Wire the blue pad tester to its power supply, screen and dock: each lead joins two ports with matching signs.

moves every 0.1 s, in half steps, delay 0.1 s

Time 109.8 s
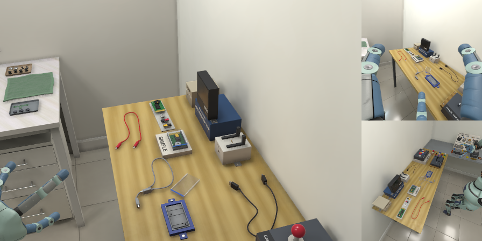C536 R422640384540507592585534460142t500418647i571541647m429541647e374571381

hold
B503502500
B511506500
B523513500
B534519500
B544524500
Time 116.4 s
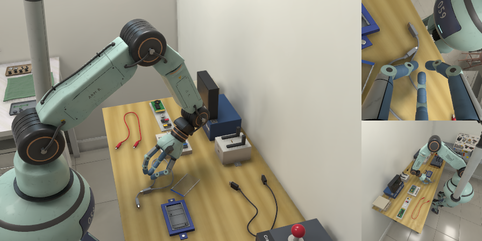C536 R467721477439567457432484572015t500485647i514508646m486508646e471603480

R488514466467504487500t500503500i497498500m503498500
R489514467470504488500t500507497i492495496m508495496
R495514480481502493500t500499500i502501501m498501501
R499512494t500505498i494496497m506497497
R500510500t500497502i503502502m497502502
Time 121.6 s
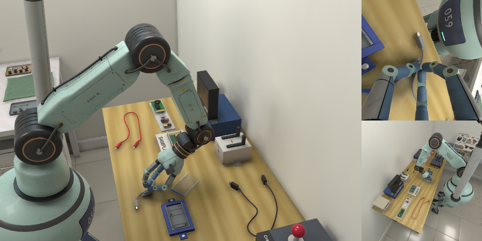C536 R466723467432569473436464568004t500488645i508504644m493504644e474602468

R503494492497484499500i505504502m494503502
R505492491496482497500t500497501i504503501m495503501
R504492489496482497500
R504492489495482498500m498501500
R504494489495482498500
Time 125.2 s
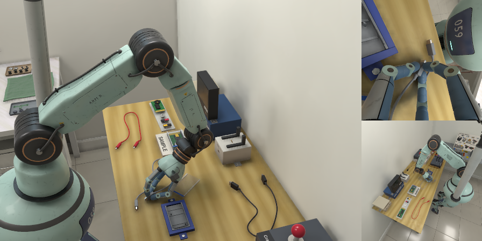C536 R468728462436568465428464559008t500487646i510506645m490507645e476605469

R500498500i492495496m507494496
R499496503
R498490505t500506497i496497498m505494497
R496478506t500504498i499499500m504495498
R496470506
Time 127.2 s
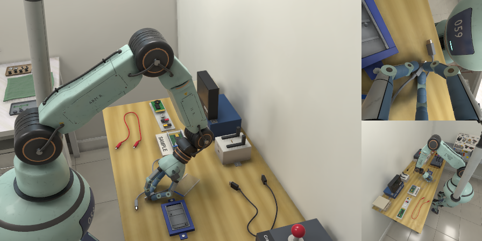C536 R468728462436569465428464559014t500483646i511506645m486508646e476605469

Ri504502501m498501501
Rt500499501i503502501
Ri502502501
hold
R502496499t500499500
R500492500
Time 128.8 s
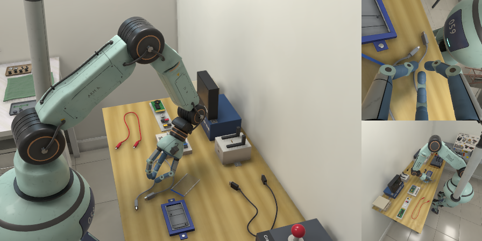C536 R470720473448568448420481556007t500487645i510505644m491505644e469602481

R499502498497500499500t500500502i502502503m497502503
R495508485488500493500t500498501i502502502m498501502
R490514469478498486500t500502500i500500501m500500501
R487516462474498481500t500502499i498498499m503498499
R488516464474498481500t500501501i500500501m499500501
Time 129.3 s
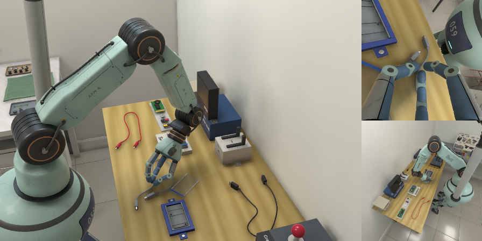C536 R469722469453565440418493557008t500487646i511506646m490506646e469603483

R492516477483498488500t500501500i497498499m503498499
R497512493t500498501i501501501m499501501
R499510498497500499500t500500501
R500510500
Rt500501500
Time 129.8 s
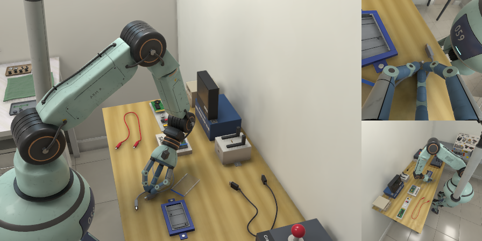C536 R468726464458561433418505557008t500487647i510506646m490505646e470606485

hold
R500500500
hold
hold
R501500497503498501500
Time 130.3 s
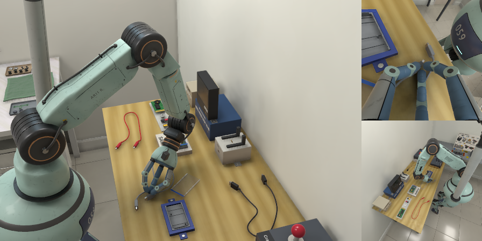C536 R468726465458561433418505557008t500488647i511506646m490506647e470607485

R504500494506498504500
R505500491
R505502491504500503500
R504502494507498506500
R505502496511498508500t500498500i501501500m497501500
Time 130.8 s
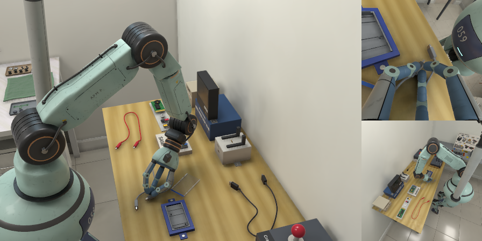C536 R469726463456563436417499556008t500488647i511506646m491507647e471606482

R504504494516500510500
R503504496519500513500t500497500m496500500
R500504500513500509500
hold
hold
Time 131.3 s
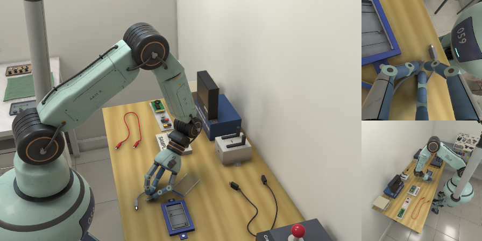C536 R469727462451566443417486555013t500484647i511507646m488507646e472605479

R500502500t500503499i497498499m502498499
Rt500507497i493496496m507496496
Rt500508496i492495495m509495495
R501504497506500504500t500505498i496497498m506496497
R504504494513500509500t500499500i505502502m501498499
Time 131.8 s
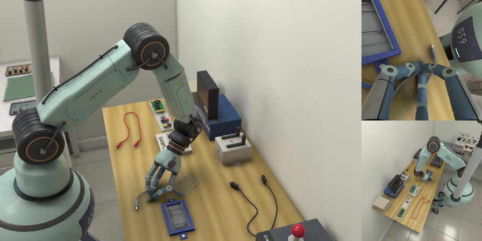C536 R469727462450567445418483554006t500487645i505503643m488509646e473605478

R505504491517500512500t500496501i510506504m497500500
R503506492517500512500t500496501
R503508492519500513500t500497501m495499501
R503506492519500513500t500498501m494499502
R504506494513500509500m493498503
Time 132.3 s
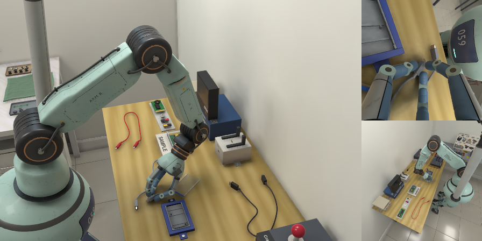C536 R470728461443569455421466551017t500482647i514508646m489510645e475605472

Rm492498503
R501504497501500502500
Rt500501500i499499500m501498500
Rt500504498i495497497m506496497
Rt500507497i491494495m510493495
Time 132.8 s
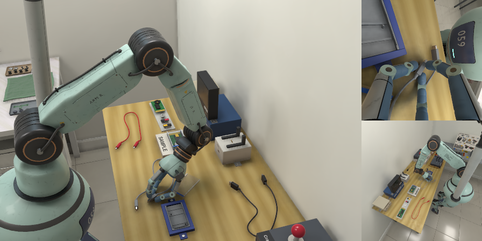C536 R470728460441568457421463550015t500485646i513508646m486508647e476606471

Rt500508497i490494495m511494494
Rt500505498i495497498m506496497
R500500500t500505498i494497497m506496496
R500500500i494496497m507495496
R500498500
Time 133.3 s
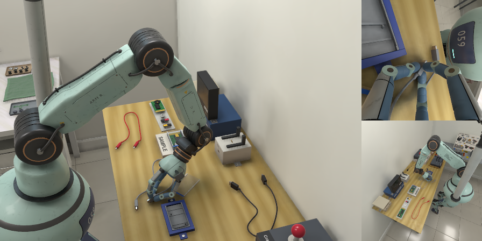C536 R470728460441568457421463550008t500488645i510506644m489507645e476606471

R499496503
R497494504t500504498i497498499m505496497
R497486504t500503498i500501500m503496498
R496472506
R496472506
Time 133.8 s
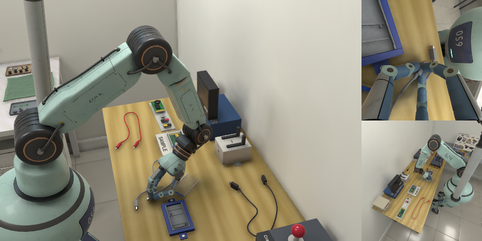C536 R470725461441568457421463550007t500487645i508505644m489507645e474603471

Rt500503499
hold
R500500500
Rt500504498i499499500m503495498
R500506500
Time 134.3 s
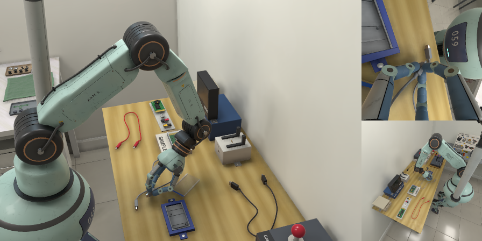C536 R469723461441568457421463550008t500487645i508505644m489506645e473601471

R501520502
R501526502
R499522503
R499514503t500502499m502497499
Rt500501500m501500500
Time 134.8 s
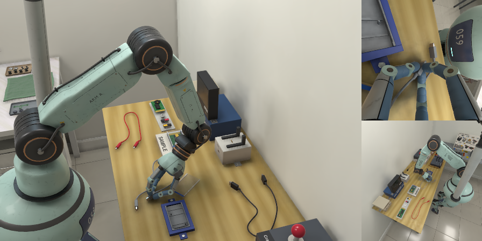C536 R469728462441568457421463550008t500487645i508505644m489506645e475605472

R500502500t500498500i502501500m498501500
Rt500497500m498501500
Ri502501500
Rt500499500
Rt500499500i504502501m498501500
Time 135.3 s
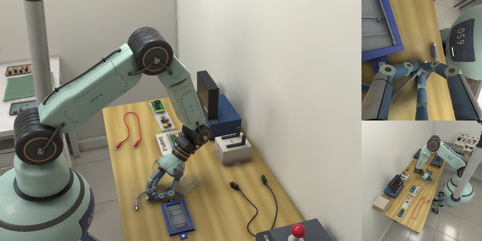C536 R469728462441568457421463550013t500484645i510506644m487508646e475606472

R500498500t500498501i505503502m497501501
Ri505503502m497502501
R500496500t500498501m498501501
R500488500496500495500i502501501
R498476501486496489500
R496476506480494485500t500505500i497498501m504498500
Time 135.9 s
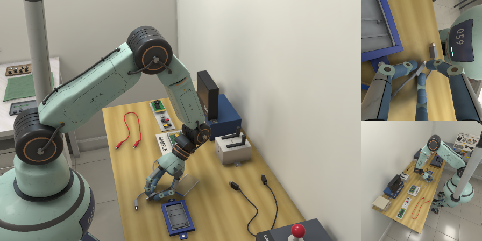C536 R469726462443569455420467550021t500481646i516509646m484509646e473603473

R494482511478494482500t500505500
R492492515478494482500t500505500i496498500m504498500
R492500515477494484500i497498499m503498499
R492506515477494484500t500505498i493496497m507496497
R492508517479494483500t500502499i497499499m502499499
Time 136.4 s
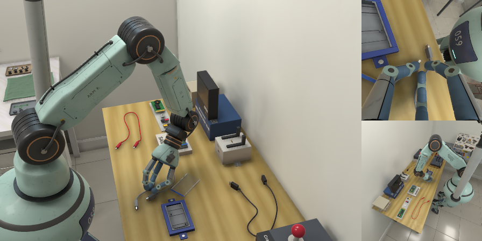C536 R468723465457566438414491550010t500487646i512507646m488507646e468602483

R493506514482496486500t500504498i495497497m505497497
Rt500499500i501500500m499500500
Rt500502499i497498498m503498498
R499500498500500500500t500505498i494496497m506497497
Ri493496496m507496496
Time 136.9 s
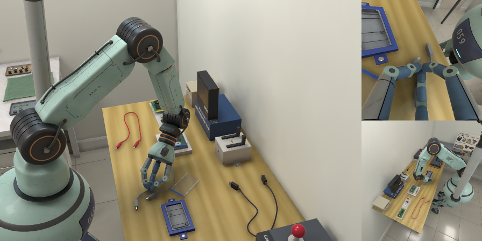C536 R467724467464562431412502548002t500490645i507504644m493504644e467604487

Rm506497497
R502500499i495498498m505498498
R505500496t500499500i500501500m500501500
R504500494t500494501i505503502m495503502
R504500494t500493502i507504503m493504503
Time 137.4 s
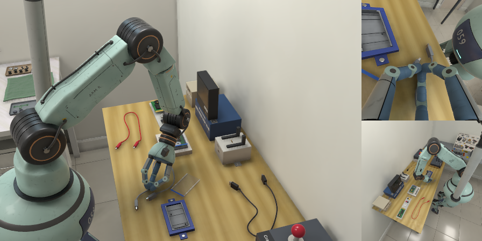C536 R468724466464562431412502548003t500490645i508504644m492504644e468604486

R504500494
hold
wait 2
R501502497t500502500i497498499m503499499
R504506494500498500500t500505498i493496497m507496497
R505510496t500501499i497499499m502499499
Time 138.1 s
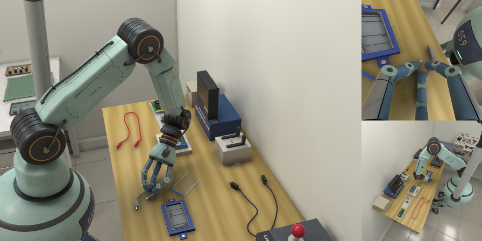C536 R468724465464562431412502548012t500486646i512507646m488507646e468604486

R502510499501500502500t500504499i495497498m505497498
R503508496508500507500t500500501i500500501m499500500
R507506492517500512500t500503499i496498498m503498498
R509504491515500513500t500506497i493496496m507496496
R507502492511500508500t500497502i503502501m498501502
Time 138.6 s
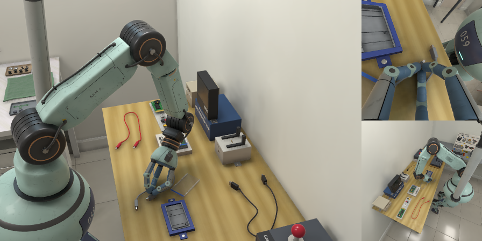C536 R469726463460565435412493548002t500490645i507504645m492505644e470605483

R506504493t500496502i503502502m496501502
Rt500498501i501500501m498499501
R501506497507500506500t500499500i500500501m498499500
R501508497514500511500t500497501i503502501m496500501
R503508496518500514500t500495501i506503501m494501501
